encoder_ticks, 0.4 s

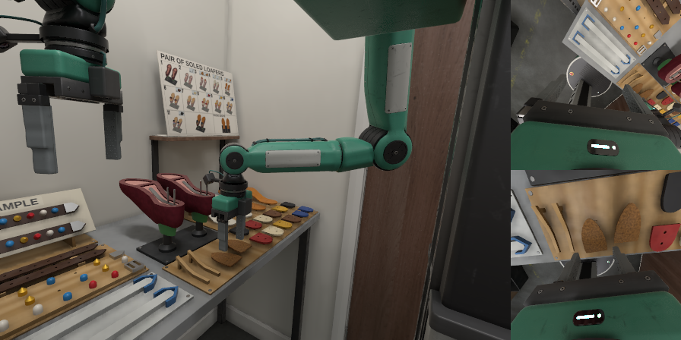R joints -6 17 -38 102 9 -87 35, 333 -120 65, 0 0 -100, 9 -100 0, 63. L joints 47 52 -81 135 -126 89 -69, 340 193 301, 0 0 -100, 50 -86 0, 110. Torso joints 924. Base. Camera -37 343 353, 55 -82 -18, -83 -56 5
1985,2239,1610,3205,2155,1059,2445,63,2583,2645,1122,3581,609,3065,1259,110,924,0,0,2048

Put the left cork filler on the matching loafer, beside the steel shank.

1983,2238,1609,3199,2153,1068,2445,63,2582,2645,1122,3581,609,3064,1258,110,924,0,0,2048
